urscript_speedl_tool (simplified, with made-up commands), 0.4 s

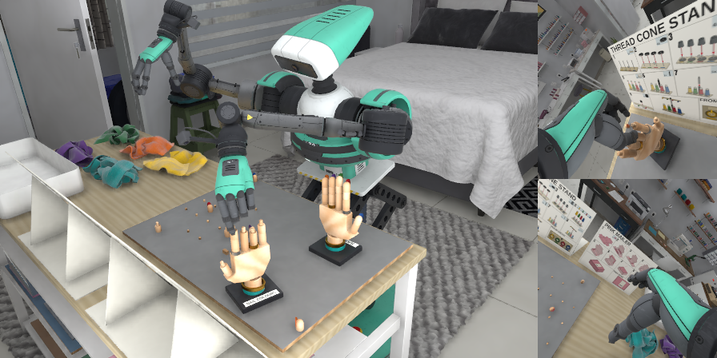R -335 319 1309, -1 100 1, -72 0 -69, 96, tips 15 -12 123, 21 106 124, 4 106 125, -13 107 122, -28 104 102. L -104 494 817, 7 100 -2, 2 2 100, 17, tips 15 -24 124, 15 -70 125, 7 -43 72, -10 -40 66, -22 -39 59. Base. Camera 1512, -3 44 90, 100 6 0

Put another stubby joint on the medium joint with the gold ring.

right: speedl(in_tool([0.000, 0.000, 0.000, 0.00, 0.00, 0.00]), a=5)
right: rq_move(0)
right: set_thumb([0.000, 0.000, 0.000])
right: set_index([0.000, 0.000, 0.000])
right: set_middle([0.000, 0.000, 0.000])
right: set_ring([0.000, 0.000, 0.000])
right: set_little([0.000, 0.000, 0.000])
left: speedl(in_tool([0.023, 0.110, -0.041, 0.00, 0.06, 0.51]), a=5)
left: rq_move(209)
left: set_thumb([0.000, 0.000, 0.000])
left: set_index([0.000, 0.000, 0.000])
left: set_middle([0.000, 0.000, 0.003])
left: set_ring([0.000, 0.000, 0.000])
left: set_little([0.000, 0.000, 0.000])
set_base([0.000, 0.000, 0.000])
